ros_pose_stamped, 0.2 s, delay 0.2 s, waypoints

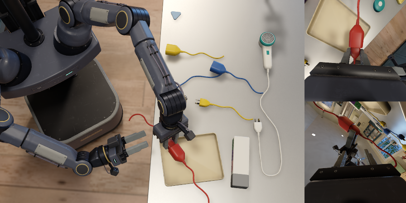R 642 176 144, 17 97 16, -74 23 -64, 55. L 690 253 115, 23 -17 -96, 8 -98 19, 29. Camera 997 73 1401, -34 15 -93, 49 87 -4
right_pose: {position: {x: 0.6422, y: 0.1757, z: 0.1436}, orientation: {x: -0.562, y: 0.323, z: 0.260, w: 0.716}}
right_gripper: {position: 0.0554}
left_pose: {position: {x: 0.6903, y: 0.2531, z: 0.1146}, orientation: {x: 0.988, y: 0.051, z: 0.114, w: 0.090}}
left_gripper: {position: 0.0288}

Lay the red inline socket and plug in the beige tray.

right_pose: {position: {x: 0.6448, y: 0.1719, z: 0.1456}, orientation: {x: -0.563, y: 0.322, z: 0.256, w: 0.717}}
left_pose: {position: {x: 0.7126, y: 0.2520, z: 0.0846}, orientation: {x: 0.993, y: -0.008, z: 0.110, w: 0.038}}
left_gripper: {position: 0.0000}
